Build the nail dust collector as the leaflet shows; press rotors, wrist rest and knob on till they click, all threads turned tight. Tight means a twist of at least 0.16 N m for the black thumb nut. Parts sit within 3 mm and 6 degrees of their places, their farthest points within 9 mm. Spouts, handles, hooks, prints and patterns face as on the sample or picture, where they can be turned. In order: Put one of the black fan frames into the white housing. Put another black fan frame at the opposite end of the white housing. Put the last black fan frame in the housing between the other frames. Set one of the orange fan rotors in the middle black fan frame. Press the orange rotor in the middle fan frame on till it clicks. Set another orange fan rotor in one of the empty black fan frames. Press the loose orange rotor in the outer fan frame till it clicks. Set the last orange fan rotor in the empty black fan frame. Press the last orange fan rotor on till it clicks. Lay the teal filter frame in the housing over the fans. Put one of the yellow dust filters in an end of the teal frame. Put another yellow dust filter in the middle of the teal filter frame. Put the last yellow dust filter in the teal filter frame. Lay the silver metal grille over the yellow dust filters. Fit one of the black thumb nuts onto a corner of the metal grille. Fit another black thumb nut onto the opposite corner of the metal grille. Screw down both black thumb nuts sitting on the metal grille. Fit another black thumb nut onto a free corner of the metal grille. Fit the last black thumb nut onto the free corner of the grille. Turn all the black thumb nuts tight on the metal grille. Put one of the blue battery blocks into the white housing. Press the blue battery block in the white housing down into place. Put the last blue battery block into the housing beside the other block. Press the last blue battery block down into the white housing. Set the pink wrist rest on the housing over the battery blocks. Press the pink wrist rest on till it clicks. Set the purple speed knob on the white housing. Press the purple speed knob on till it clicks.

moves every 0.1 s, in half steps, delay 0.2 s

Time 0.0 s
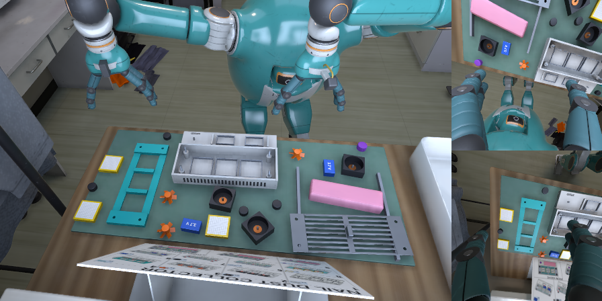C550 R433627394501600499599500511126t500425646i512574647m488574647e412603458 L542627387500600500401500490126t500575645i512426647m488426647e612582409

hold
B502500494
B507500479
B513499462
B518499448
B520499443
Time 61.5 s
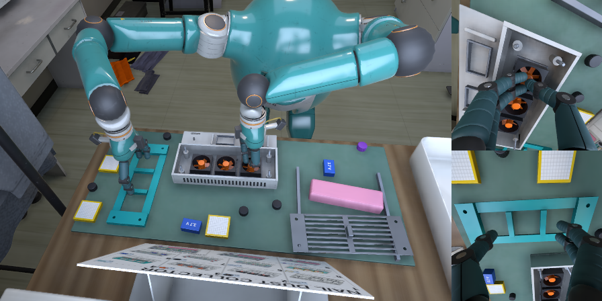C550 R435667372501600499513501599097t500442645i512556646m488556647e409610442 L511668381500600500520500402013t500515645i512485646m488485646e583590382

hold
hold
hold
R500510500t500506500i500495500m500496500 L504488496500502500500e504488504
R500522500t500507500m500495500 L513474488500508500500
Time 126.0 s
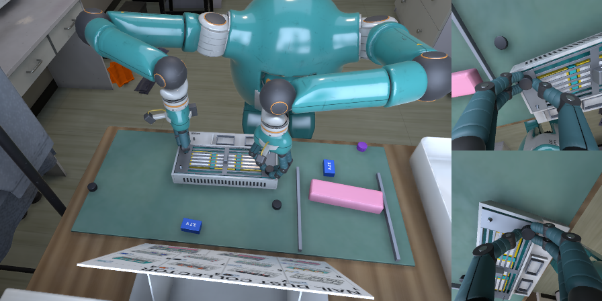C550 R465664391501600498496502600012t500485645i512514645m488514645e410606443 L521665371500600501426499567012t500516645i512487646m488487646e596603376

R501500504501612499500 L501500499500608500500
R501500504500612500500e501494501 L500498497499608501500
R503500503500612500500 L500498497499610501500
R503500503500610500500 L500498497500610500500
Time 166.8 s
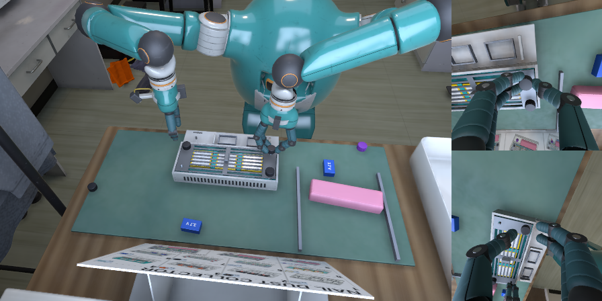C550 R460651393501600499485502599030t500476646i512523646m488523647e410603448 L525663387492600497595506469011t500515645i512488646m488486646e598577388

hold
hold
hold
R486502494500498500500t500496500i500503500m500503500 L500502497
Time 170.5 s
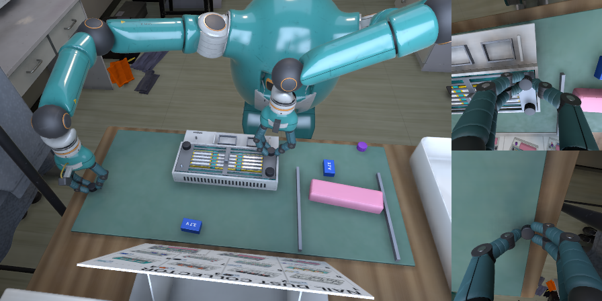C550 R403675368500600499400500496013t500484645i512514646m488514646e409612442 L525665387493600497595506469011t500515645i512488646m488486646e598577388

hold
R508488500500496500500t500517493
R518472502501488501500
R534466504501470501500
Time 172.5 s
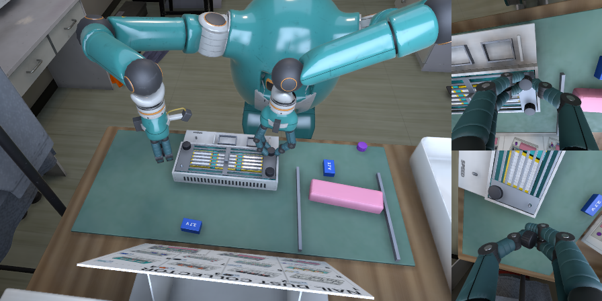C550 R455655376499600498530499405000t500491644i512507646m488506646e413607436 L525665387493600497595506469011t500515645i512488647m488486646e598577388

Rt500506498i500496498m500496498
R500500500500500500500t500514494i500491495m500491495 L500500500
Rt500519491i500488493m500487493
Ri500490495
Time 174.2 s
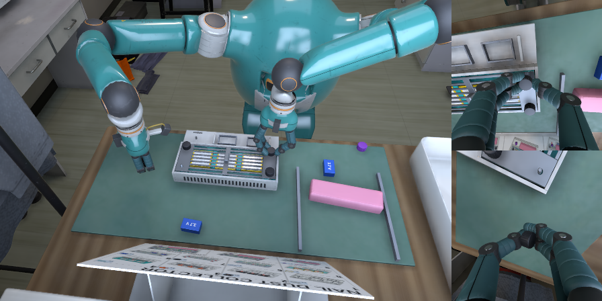C550 R440666374497600509531509405000t500496642i512503644m488502645e411611437 L525665387493600497595506469011t500515645i512488647m488486646e598577388

R499538499506500500500
R499528499506500500500
R500514500
hold
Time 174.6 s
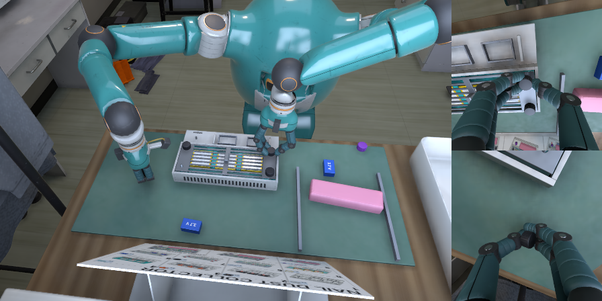C550 R439674374496599513531514406000t500496642i512503644m488502645e412614434 L525665387493600497595506469011t500515645i512488647m488486646e598577388

hold
R500500500 Lm500516493
hold
Rt500506497i500496498m500496497
Rt500496501i500505501m500505500
Rt500489503i500511502m500512502
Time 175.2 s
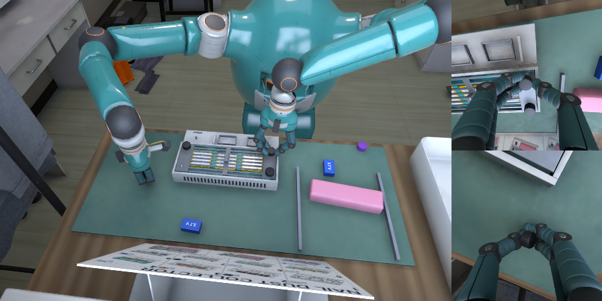C550 R439675374496599513531514406000t500496642i512503644m488502645e412614434 L525665387493600497595506469011t500515645i512488647m488486646e598577388

Rt500488503i500510502m500511502
hold
Rt500497501
hold
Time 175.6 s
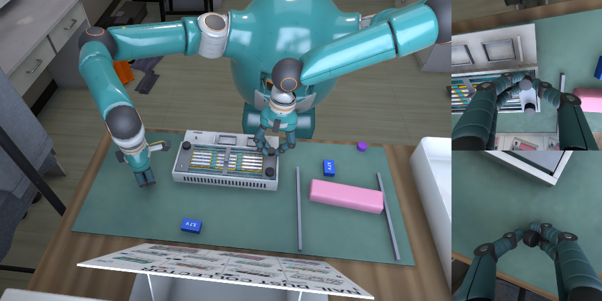C550 R439675374496599513531514406011t500485645i512513646m488513646e412614434 L525665387493600497595506469011t500515645i512488647m488486646e598577388

Ri500501500m500501500
hold
hold
hold
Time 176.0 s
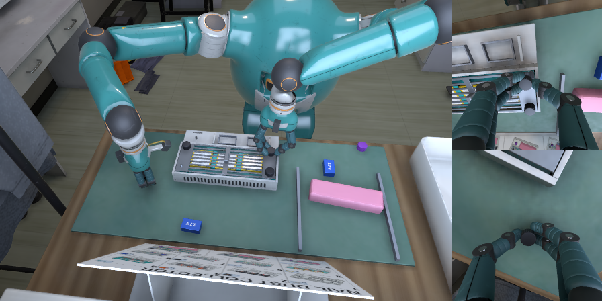C550 R439675374496599513531514406013t500484646i512514647m488515647e412614434 L525665387493600497595506469011t500515645i512488647m488486646e598577388

hold
R500502500493500498500
R499504501485500495500
R500504503480500493500
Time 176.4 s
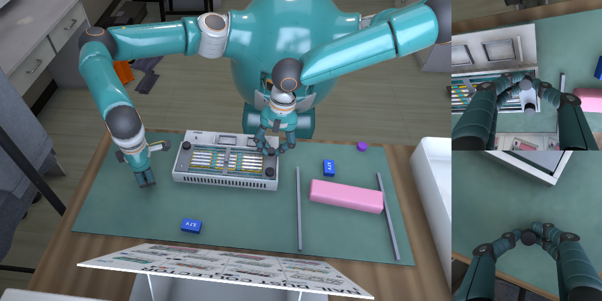C550 R439675374496599511531512406013t500484646i512515647m488515647e411614435 L525665387493600497595506469011t500515645i512488647m488486646e598577388

R500502503480500493500
hold
hold
hold
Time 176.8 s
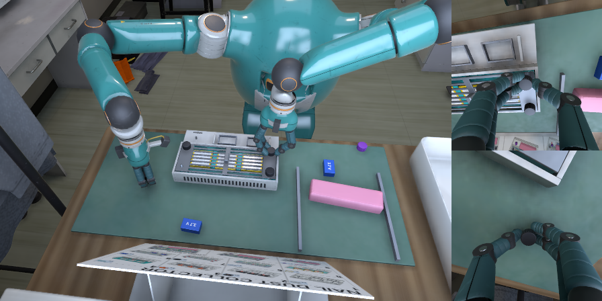C550 R439676374500600499531499405013t500484646i512515647m488515647e409612442 L525665387493600497595506469011t500515645i512488647m488486646e598577388

hold
Rt500496500i500504500m500504500
Rt500490500i500510500m500509500
Rt500491500i500509500m500509500
hold
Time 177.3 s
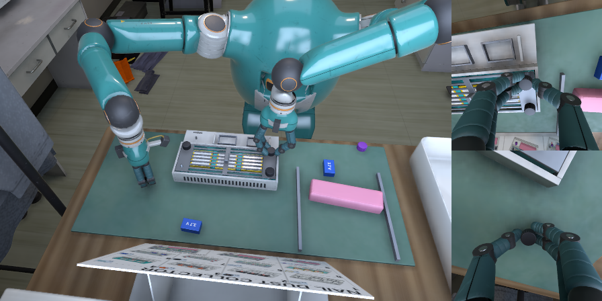C550 R439676374500600499531499405017t500482646i512516647m488517647e409612442 L525665387493600497595506469011t500515645i512488647m488486646e598577388

hold
hold
hold
hold
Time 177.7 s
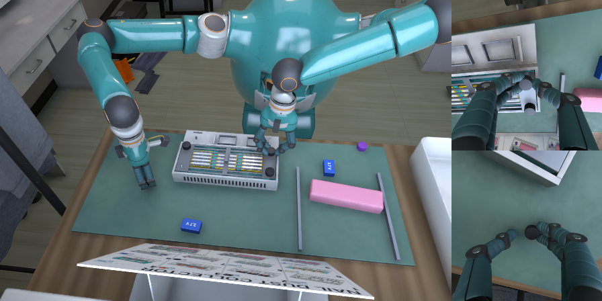C550 R439676374500600499531499405032t500475646i512524647m488524647e409612442 L525665387493600497595506469011t500515645i512488647m488486646e598577388

R502500496t500506500i500495500m500495500
R502500493
R502500493i500495500m500495500
R502500496497500500500t500506500i500495500m500495500
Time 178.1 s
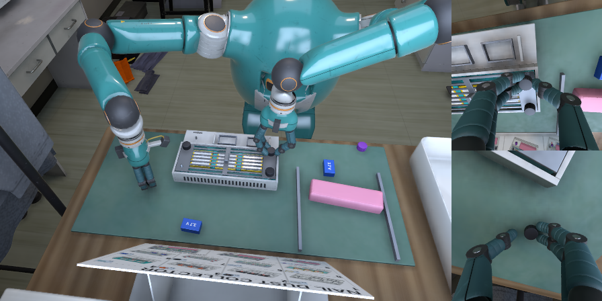C550 R439676373500600499531499405025t500479646i512521647m488521647e409613442 L525665387493600497595506469011t500515645i512488647m488486646e598577388

R500500497t500505500i500495500m500495500
R499500499500500500500t500505500i500495500m500495500
Rt500501500i500495500m500498500
Rt500504498i500498499m500497499
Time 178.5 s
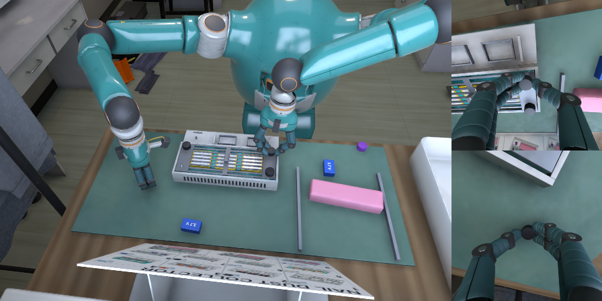C550 R439676373500600498531498405016t500483646i512516647m488517647e409613441 L525665387493600497595506469011t500515645i512488647m488486646e598577388

Rt500510495i500494497m500493497
Rt500516493i500491496m500489496
Ri500489496m500489496
Rm500489496
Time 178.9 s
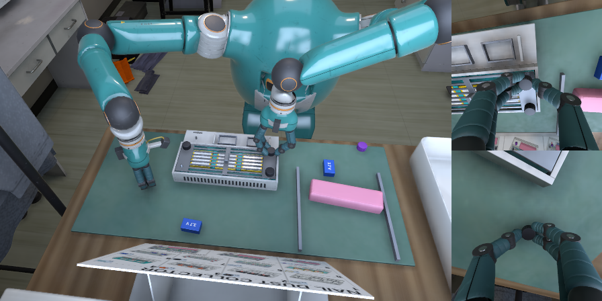C550 R439676373500600499531499405013t500486645i512515646m488516646e409613441 L525665387493600497595506469011t500515645i512488647m488486646e598577388

R503498500i500489496
R503486500
R508470500
R525454504500494500500e504484496
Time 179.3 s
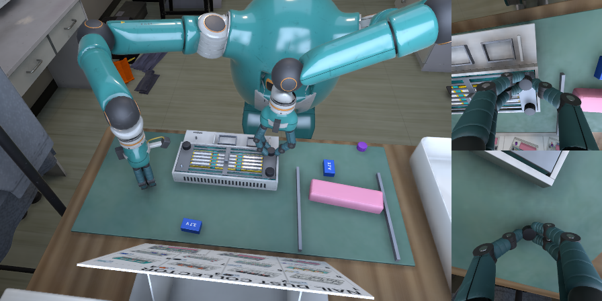C550 R439674373500600499531499405012t500486644i512515646m488515646e409612441 L525665387493600497595506469011t500515645i512488647m488486646e598577388

R546442509500488500500e509482486
R566442513501484501500e511484479
R580450513501480501500
R576466512500482500500
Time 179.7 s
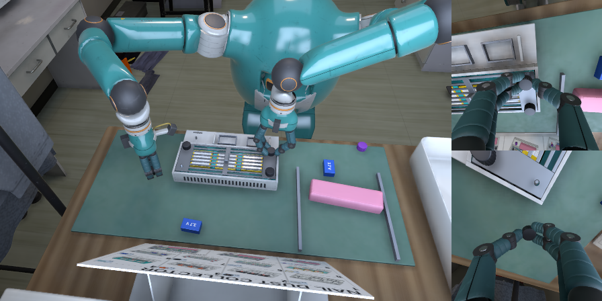C550 R449663375500600499538499408012t500486644i512515646m488515646e411609439 L525665387493600497595506469011t500515645i512488647m488486646e598577388

R565484511500486500500
R539502507
R517514504
R504514502501500499500
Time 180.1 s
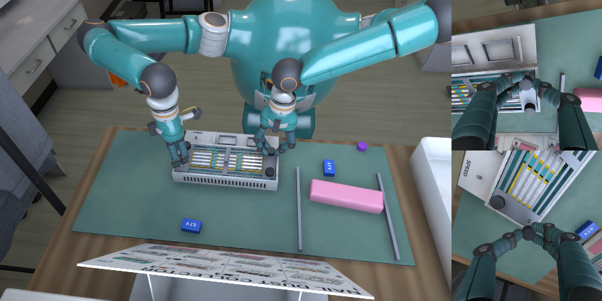C550 R463659377500600498548499412012t500486644i512515646m488515646e414608433 L525665387493600497595506469011t500515645i512488647m488486646e598577388

hold
hold
hold
R500504500500494500500
R501506499500488500500
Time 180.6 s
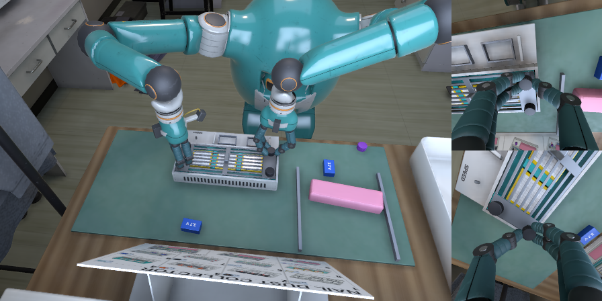C550 R463660377500600499548499412012t500486644i512515646m488515646e414609432 L525665387493600497595506469011t500515645i512488647m488486646e598577388

R501506499500488500500
R500506500500488500500
R501508501
R500512500
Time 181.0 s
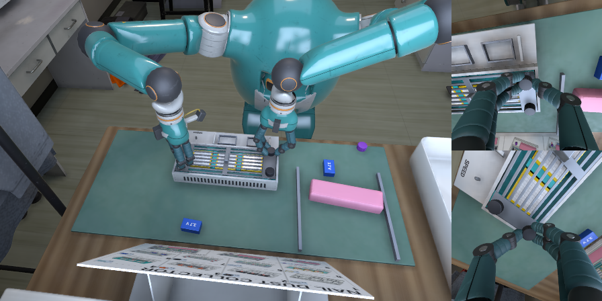C550 R464662377500600499554499416012t500486644i512515646m488515646e414610432 L525665387493600497595506469011t500515645i512488647m488486646e598577388

R500514500
R500512500
hold
hold
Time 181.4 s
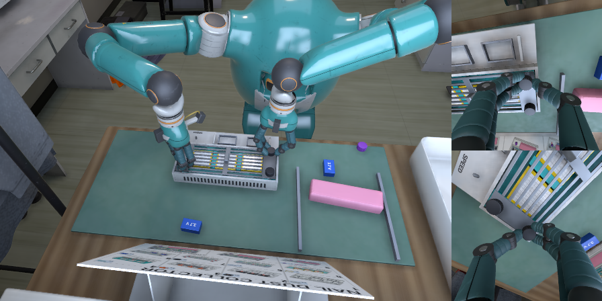C550 R463664377500600499556499417012t500486644i512515646m488515646e413610432 L525665387493600497595506469011t500515645i512488647m488486646e598577388

hold
R501500499500500497500 L497500497503500492500
R502498496500508497500 L494498497505508485500
R502498496500546500500 L494498497503548489500
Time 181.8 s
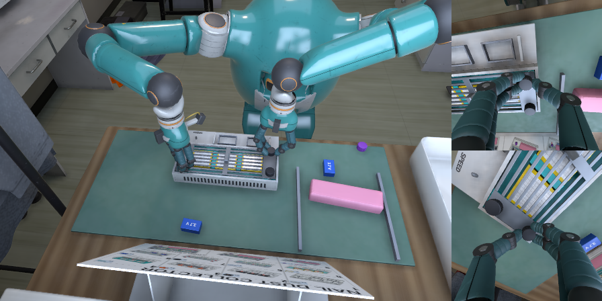C550 R463665377500600499556499417011t500486645i512514646m488515646e413610432 L525665387493600497595505469011t500515645i512488647m488486646e596577388

R502498496500588500500e503494497 L497500497502588496500
R502498496500606500500 L497500497500606500500t500482492i500510496m500513494
R500498497500610500500 L499500499499610501500
R500500497500612500500 L499500499500610500500
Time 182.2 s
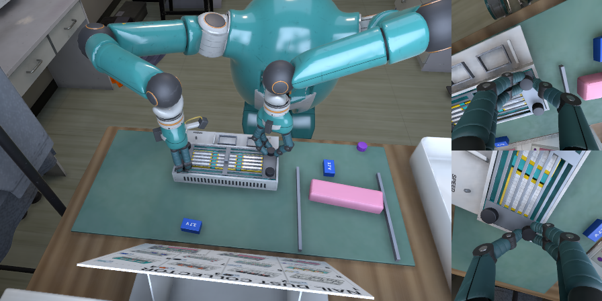C550 R464664377501600499515499401011t500485645i512514646m488514646e414610432 L524665386501600501573500431011t500516645i512489646m488487646e595583384

R499500499500612500500e503492500 L499500499500610500500
R499500499500610500500 L499500499500610500500
R499500499500610500500 L500500500500610500500e505520490
R499500499500610500500 L499500501500610500500
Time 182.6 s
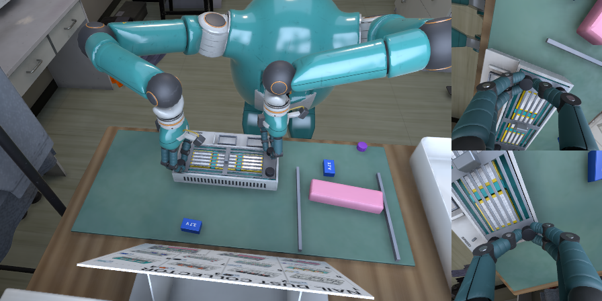C550 R464664377501600499436500423011t500485645i512514646m488514646e414609432 L524665386500600500498500400011t500516645i512489646m488487646e597590381

R497500500500610500500 L499500501500610500500
R497500500500610500500e501494501 L500500500500610500500
R497500500501610501500 L501500501500610500500
R499500501501610501500 L501500501500610500500
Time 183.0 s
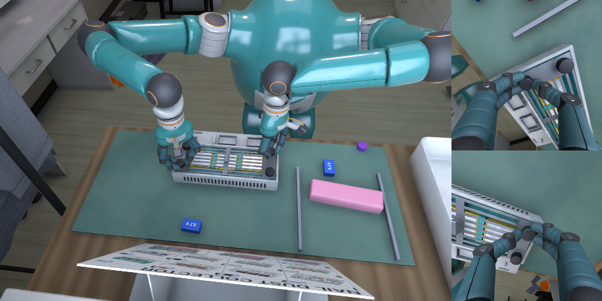C550 R464664376501600499400501495011t500485645i512514646m488514646e414608433 L524665386500600500424500435011t500516645i512489646m488487646e597595378

R499500501500610500500 L501500501501610501500e505518493
R497500503500610500500 L501500501501610501500
R497500503503610500500e501492501 L501500501500612500500
R497502503503610500500 L503500500500612500500
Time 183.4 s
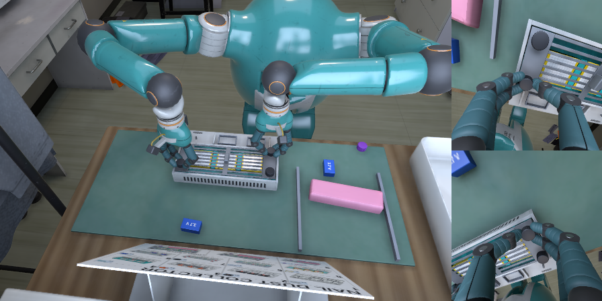C550 R464664376501600498429502571011t500485645i512514646m488514646e414608433 L524665386500600500401500512011t500516645i512489646m488487646e598600376

R500500503500612500500 L503500500500610500500
R500502503500610500500 L503500500500608500500e502516496
R500502503503610500500e501492501 L503500500500610500500
R500500503503610500500 L503498500500610500500
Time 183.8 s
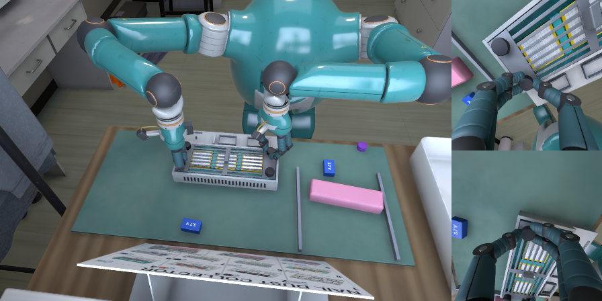C550 R464664376501600498506502600011t500485645i512514646m488514646e414607433 L524665386500600500443500582011t500516645i512489646m488487645e598604375

R503498503500610500500 L501498499500610500500
R503500503500610500500 L501500499500610500500t500481491m500512495
R501500501501610499500 L501500499500610500500e500512497
R501500501501610499500 L501498499501610499500
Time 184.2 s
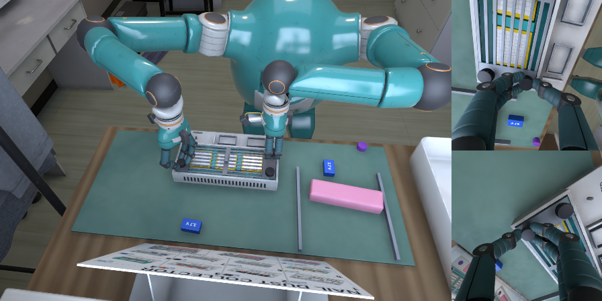C550 R463664376501600498578500563011t500485645i512513646m488514646e414606433 L524665386500600500522500597011t500516645i512489646m488487645e598609374

R501500501501610499500 L500500497501610499500
R503500500500610500500 L500500497500610500500
R503500500500602500500e503492500 L500498497500602500500
R503500500500564500500 L500498497500564500500
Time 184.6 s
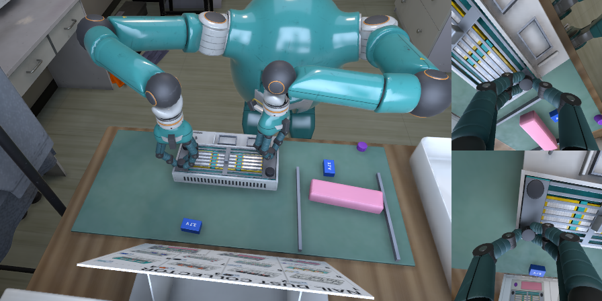C550 R463664377501600499599499484011t500485645i512513646m488514646e414605433 L524665386500600500587500549011t500516645i512489646m488487646e598612373

L500498497500522500500
R501500499 L499500499500504500500
hold
Rt500510496i500493497m500492497 Lt500486494i500508497m500509497
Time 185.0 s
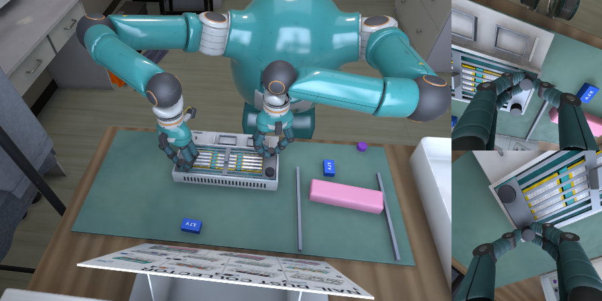C550 R463664377501600499585499448011t500485645i512513646m488514646e414604433 L524665386500600500599500512011t500516645i512489646m488487646e597613373

Rt500503499i500498499m500497499 Lt500495498i500503499m500503499
Rt500499500i500501500m500501500 Lt500501500i500499500m500499500
Rt500498500i500502500m500502500 Lt500502500i500498500m500498500
Rt500497500i500504500m500504500 Lt500503500i500497500m500497500
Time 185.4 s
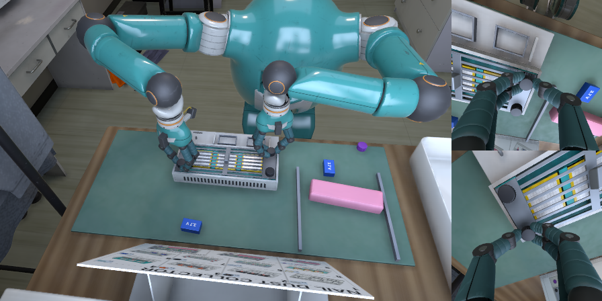C550 R463664377501600499586499448013t500484645i512514646m488514646e415604433 L524665386500600500599500511013t500517646i512488647m488486646e597613373

Rt500497500i500505500m500505500 Lt500503500i500495500m500496500
Rt500492500i500510500m500509500 Lt500508499i500487500m500489500
Ri500507500m500507500 Lt500506500i500487500m500492501
Ri500505501 Lt500504500i500492500
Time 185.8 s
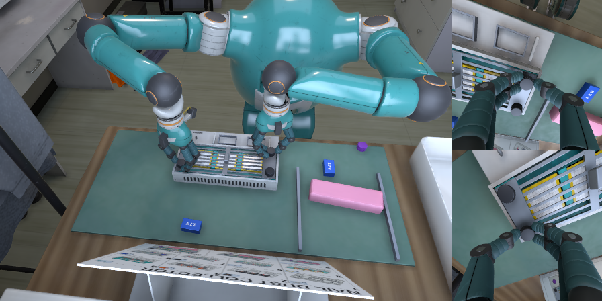C550 R464664376501600499586499449021t500480645i512518646m488519646e415604433 L524665386500600500599500512020t500521646i512485646m488483646e597613373

Li500498500
R500500500500498500500 L500498500500498500500
R500498500500486500500 L500498500500484500500m500499500
R500498500500466500500 L500498500500466500500
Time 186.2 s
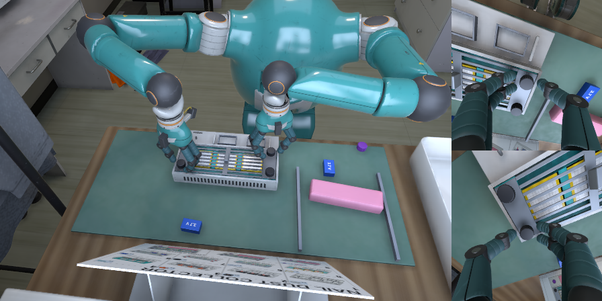C550 R464664376501600499586499449033t500474645i512524647m488524646e415604433 L524665386500600500599500512033t500526646i512475647m488476647e597613373

R500498500500434500500 L500498500500436500500e504484504
R500500500500406500500 L500500500500408500500
R500500500500396500500e500500500 L500500500500398500500
R500500500500394500500 L500500500500396500500
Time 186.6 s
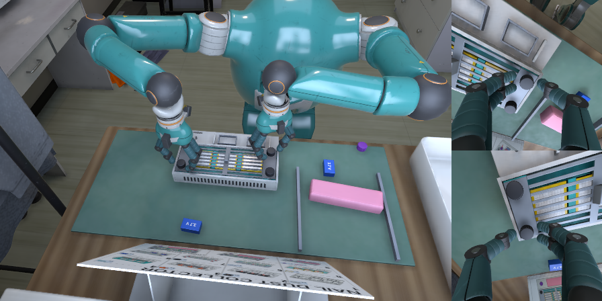C550 R464664376501600499599499484033t500474645i512524647m488525646e414606433 L524665386500600500588500547034t500526646i512475647m488475647e598611374

R500500500500392500500 L501498499500396500500
R500500500500392500500 L500500500500396500500e501480504
R500500500500392500500 L500500500500396500500
R500500500499392501500 L500500500499396499500
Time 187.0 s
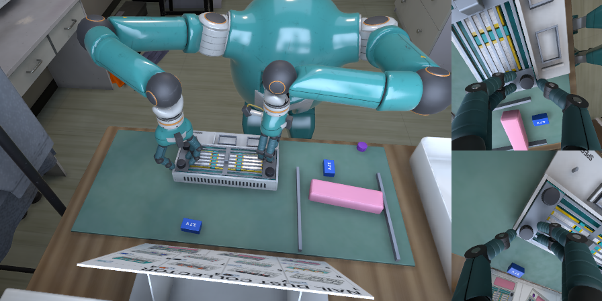C550 R464664377501600499580500561033t500474645i512524647m488525646e414606433 L524665386500600500528500596034t500526646i512475647m488475647e598607374

R500500500499392501500 L500500500500396500500
R500500500500392500500e500500500 L500500500500396500500e503480506
R500500500500392500500 L500500500500396500500
R500500500500394500500 L500498500499396499500
